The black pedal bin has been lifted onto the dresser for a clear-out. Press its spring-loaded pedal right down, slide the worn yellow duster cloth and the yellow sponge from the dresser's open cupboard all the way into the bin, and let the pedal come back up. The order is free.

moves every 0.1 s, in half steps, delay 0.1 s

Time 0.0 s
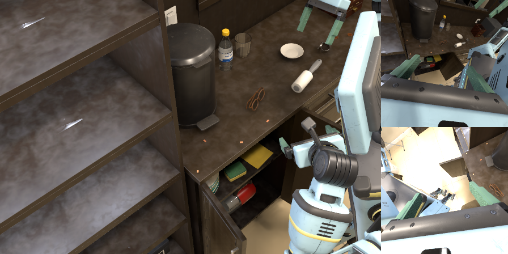C550 R585718521463582456446520582110e657724570 L563723432492552585598486517110e550758344

hold
R488508505498496502500
R469520511495492509500
R449534519491488513500
R436544524489486513500
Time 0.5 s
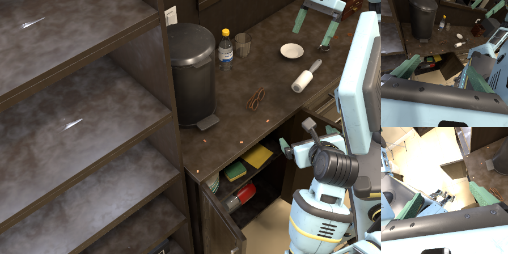C550 R580721523462580453442519579110e655726572 L563723431492552585598486517110e550758344

R428554525487486515500
R424562525486486517500
R424568525485486515500
R424574525485488513500 L498500500
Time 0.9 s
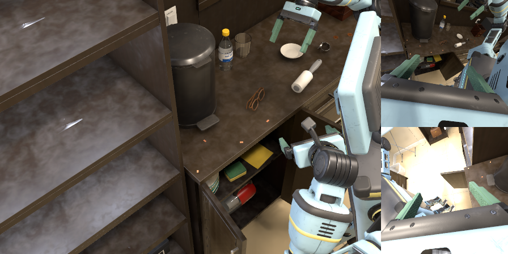C550 R565733528459570441432520570110e647738581 L563723432492552585598486517110e550758344

R426576523485490513500
R430580520487490511500
R434580520487492511500 L498500500
R433584518487494511500
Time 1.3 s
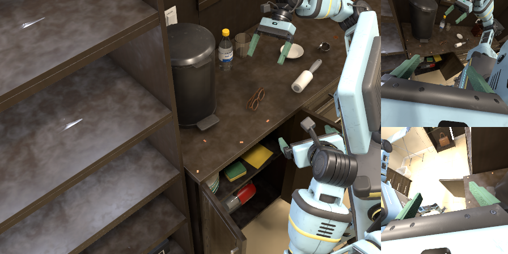C550 R549750533459559431424520562110e638751588 L563723432492552585598486517110e550758344

R435584516487496509500
R437586516487498509500
R437588514487500511500 L498500500
R439590510485502511500
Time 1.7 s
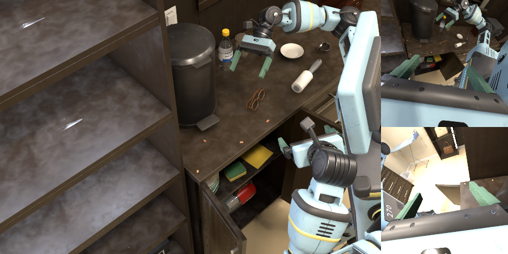C550 R534768537457548424421520558110e633759590 L563723432492552585598486517110e550758344

R440590505483506514500 L498500500
R444590499484510518500
R457592492484516522500 L498500500
R476590482484522526500 L498500500
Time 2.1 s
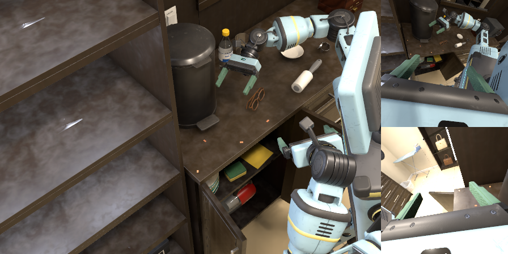C550 R522788537449533421421518559110e627762590 L562723432492552585598486517110e550758344

R506586475486526523500 L498500500
R535584469492528521500
R555578465495528516500 L500500500
R567574466497524512500
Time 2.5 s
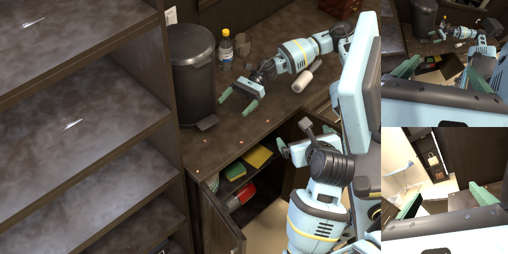C550 R525808532430517431432511572110e633777591 L562723432492552585598486517110e550758344

R571568467499520508500 L498500500
R576568469501518506500 L496500500
R578570471500518502500
R578572473502518500500 L498500498
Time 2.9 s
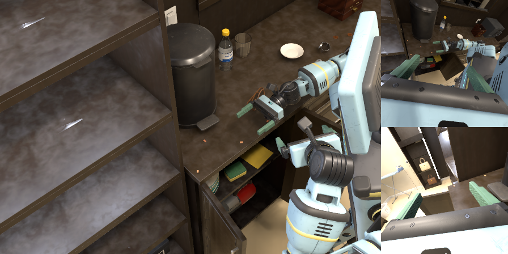C550 R540823525419512443443508582110e652798586 L561723432492552585598486517110e550758344

R576574475504520500500
R574578479504520498500 L498500500
R571582482503522494500 L498500500
R567588486505524491500 L498500500
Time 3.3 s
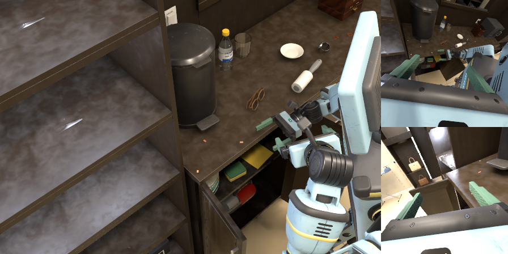C550 R557840520411515457457506590110e674811571 L561723432492552585598486517110e550758344

R558592493505526489500 L498500500
R552600499507530485500
R541602504507532483500 L498500500
R529598509506532481500 L496500500
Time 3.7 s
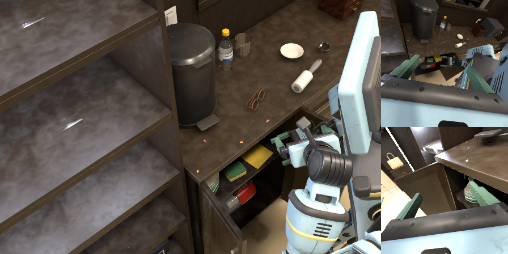C550 R569861519406524477478505597110e691820548 L561723432492552585598486517110e550758344

R516592517504532482500
R506588522504532480500
R498586524502534478500e484542437
R492582527500534478500e475544444 L498500500
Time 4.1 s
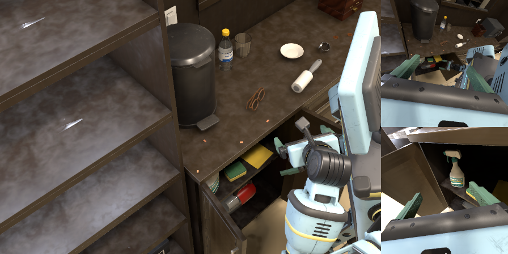C550 R571881523407538502503503600110e694828528 L560723432492552585598486517110e550759344

R484578528500532478500e464546457
R479574532498530478500e455548468
R475572532496530478500e447548475
R475566532496530478500
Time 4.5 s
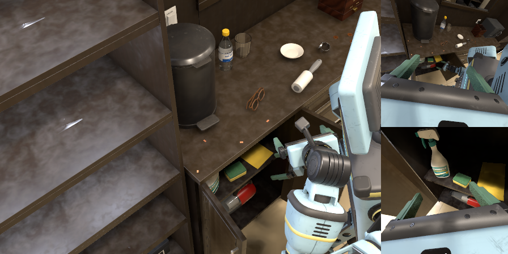C550 R568898529417552522527502596110e686839518 L560723432492552585598486517110e550759344

R472556529496526482500 L500498500
R474550524495522484500
R476540522495520486500
R480532520497516488500
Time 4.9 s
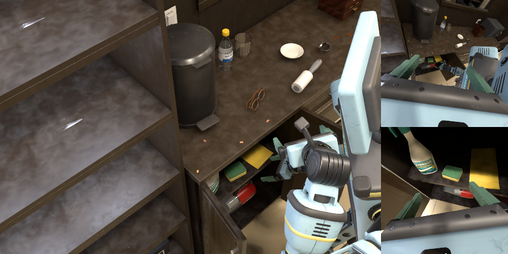C550 R562909535430563534545501589110e674847514 L560723432492552585598486517110e550759344

R487522513497512492500
hold
R500502500
hold
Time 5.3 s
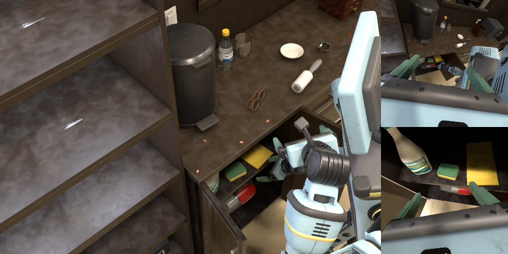C550 R559913537436567538551500586110e668851513 L560723432492552585598486517110e550759344

hold
R498496500 L496506500
Re502508504 L494516501500500498500e497512492
Re505516506 L494526501e495518488
R500502500e507518505 L498526498e491520491
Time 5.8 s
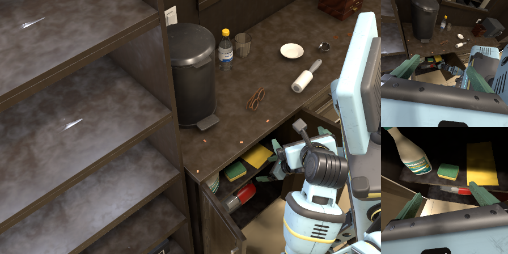C550 R560914537436567538551500586110e668851513 L558726432493552585597485517110e550760344

R496498500e505516506 L506514497e495508494
Re502510502 L508504499500500502500e499500494
L508498501
hold
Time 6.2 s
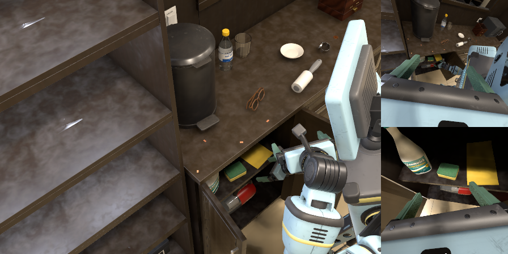C550 R559913537436566538551500586110e669855514 L559729432492552585597486517110e548763342

hold
hold
R500502502500500500494
R497508514500508498500
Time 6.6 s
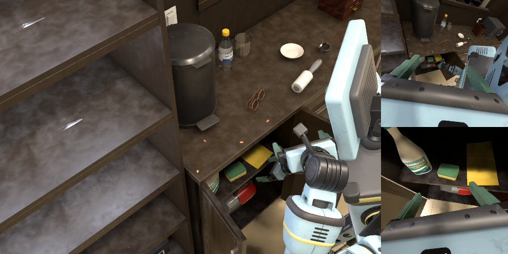C550 R559913537436566538551500586110e669855514 L560728432492552585597486517110e549762342

R490514527500516498492
R485520537500522498500
R482526548500526500495
R479532560500530498500
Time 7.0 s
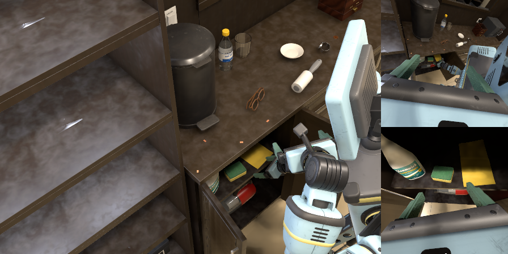C550 R557917544442567546561500579093e664857511 L560728432492552585597486517110e549762342

R480536568498532498494e434522484
R479538580498532498500e427520495
R480542588498530498495e427518513
R484542594498522498500e435512534
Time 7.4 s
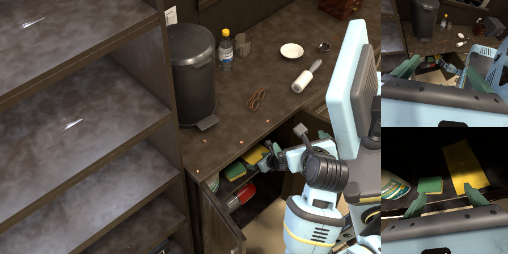C550 R552925560454568557578500563082e650862509 L560728432492552585597486517110e549762342

R490538593498514498500e446506545
R494534589498512498500
R497534581498512498500
R498532568500512498500
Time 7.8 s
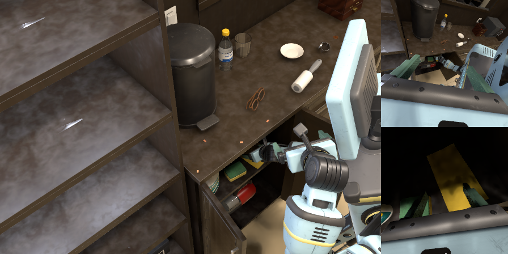C550 R550933580462570561585500553082e638863517 L560728432492552585597486517110e549762342

R499528560500512498500
R501524550498510498500
R500518540498510500500
R500512520
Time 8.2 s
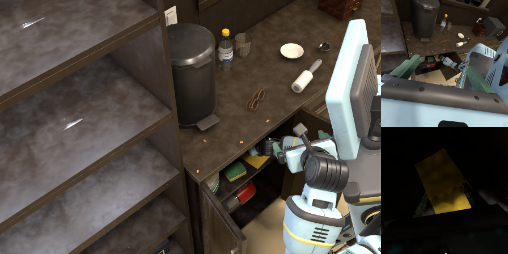C550 R550939593468571563589500546082e628863525 L560728432492552585597486517110e549762342

R501504506
hold
hold
R497518510
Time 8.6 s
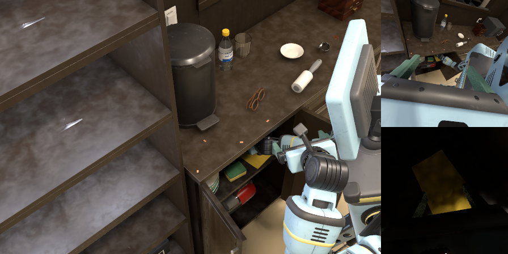C550 R550940594469571563590500544082e626862526 L560728432492552585597486517110e549762342

R496534518
R496534518
R497530514
R499526510
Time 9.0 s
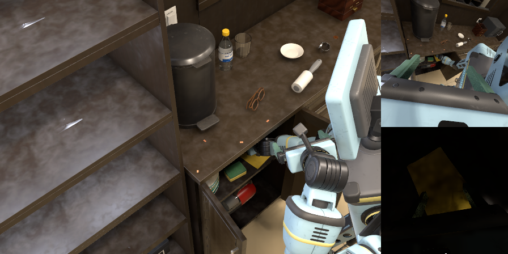C550 R549946598469571563590500544082e620861529 L560728432492552585597486517110e549762342

R499522506
R498514502
hold
hold
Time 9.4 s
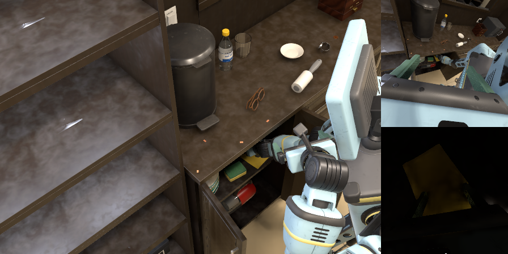C550 R549950599469571563590500544082e613859531 L560728432492552585597486517110e549762342

hold
R500508500500500498500
R502512500
hold
R504514498
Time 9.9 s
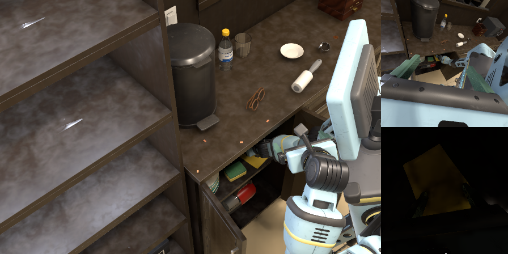C550 R548950599468570564590501544082e612859531 L560728431492552585598486517110e549762342

hold
hold
R506510495498500496490
R505510493498500496490
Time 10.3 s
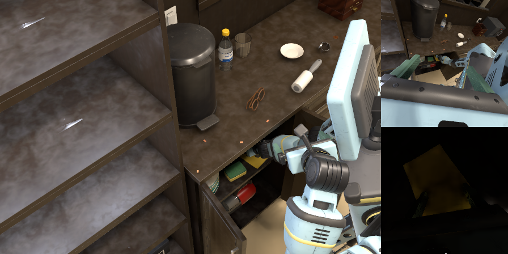C550 R548950599468570564590501544082e612859531 L560728431492552585597486517110e549762342

R507508493498500498490
R507508493500500498490
R507508493500500498490
R505508491498500498490
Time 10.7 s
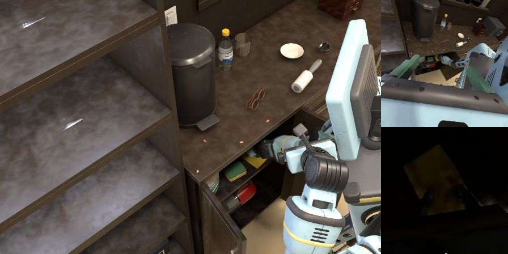C550 R549950598468570564590500544062e613860531 L560728432492552585597486517110e549762342

R507508491498500498490
R507508491498500498490
R505508493498500498490
R504508496498500498490
